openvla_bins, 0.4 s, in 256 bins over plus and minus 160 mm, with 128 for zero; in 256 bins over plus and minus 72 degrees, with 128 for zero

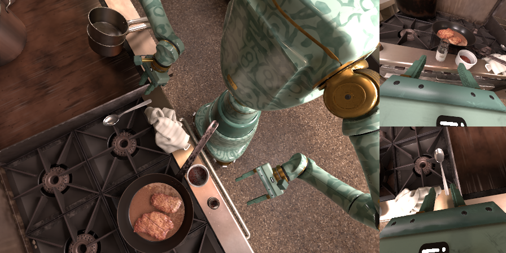R -174 -153 907, -53 49 69, -49 -84 23, 36. L 197 231 844, -84 46 27, -41 -88 22, 78. Camera 1907, 1 -25 -97

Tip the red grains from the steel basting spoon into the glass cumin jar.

done
